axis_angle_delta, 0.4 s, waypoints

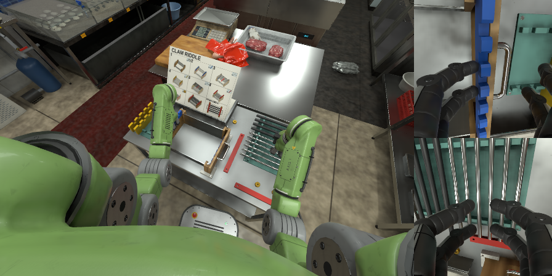R 487 -237 147, 27 -6 -96, -94 22 -28, 18, tips 18 -17 146, 18 17 146, -18 17 146, -18 -17 146. L 514 323 102, 4 16 -99, 24 96 16, 72, tips 18 75 144, 18 -13 146, -18 -13 146, -18 62 147. Base. Head 13 60. Camera 98 15 789, 49 11 -87, 23 -97 0

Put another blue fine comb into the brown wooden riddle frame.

right position: 0.0 0.0 0.0; gripper: 1.7; thumb: 0.0 0.0 0.0; index: 0.0 0.0 0.0; middle: 0.0 0.0 0.0; ring: 0.0 0.0 0.0
left position: 0.0 0.1 -3.2; rotation: 0.94 -0.03 -0.34 0.1; gripper: 7.0; thumb: 0.0 0.0 0.0; index: 0.0 0.2 -0.1; middle: 0.0 0.2 -0.1; ring: 0.0 0.0 0.0
base: 0.0 0.0 0.0
head: -0.1 -0.2
